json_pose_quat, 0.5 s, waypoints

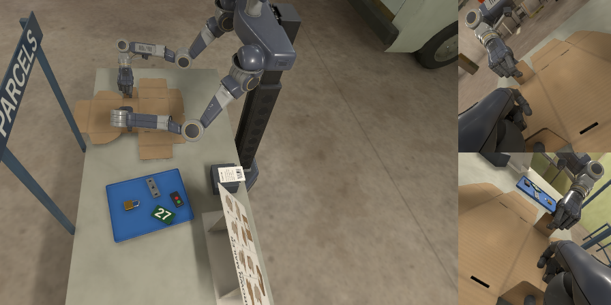R 565 -97 59, 0 14 -99, 0 99 14, 29, tips 16 16 107, 16 76 108, 6 44 75, -10 40 66, -21 39 60. L 565 103 59, 0 -14 -99, 0 99 -14, 28, tips 16 -17 107, 16 -76 107, 7 -44 74, -10 -40 66, -22 -39 60. Base. Camera 407 1045 1117, -22 -55 -80, -97 18 15
{"right": {"position": [0.565, -0.097, 0.059], "rotation": [0.001, -0.001, -0.997, -0.071], "gripper": 0.029, "thumb": [0.016, 0.016, 0.107], "index": [0.016, 0.076, 0.108], "middle": [0.006, 0.044, 0.075], "ring": [-0.010, 0.040, 0.066], "little": [-0.021, 0.039, 0.060]}, "left": {"position": [0.565, 0.103, 0.059], "rotation": [0.001, -0.001, -0.998, 0.071], "gripper": 0.028, "thumb": [0.016, -0.017, 0.107], "index": [0.016, -0.076, 0.107], "middle": [0.007, -0.044, 0.074], "ring": [-0.010, -0.040, 0.066], "little": [-0.022, -0.039, 0.060]}, "base": [0.000, 0.000, 0.000]}

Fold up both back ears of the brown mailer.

{"right": {"position": [0.565, -0.055, 0.034], "rotation": [0.001, 0.000, -0.995, -0.103], "gripper": 0.019, "thumb": [0.016, 0.021, 0.106], "index": [0.018, 0.067, 0.106], "middle": [0.006, 0.044, 0.072], "ring": [-0.010, 0.040, 0.064], "little": [-0.021, 0.039, 0.058]}, "left": {"position": [0.565, 0.061, 0.034], "rotation": [-0.002, -0.002, -0.995, 0.102], "gripper": 0.020, "thumb": [0.016, -0.022, 0.106], "index": [0.018, -0.067, 0.106], "middle": [0.007, -0.044, 0.073], "ring": [-0.010, -0.040, 0.064], "little": [-0.021, -0.039, 0.058]}}
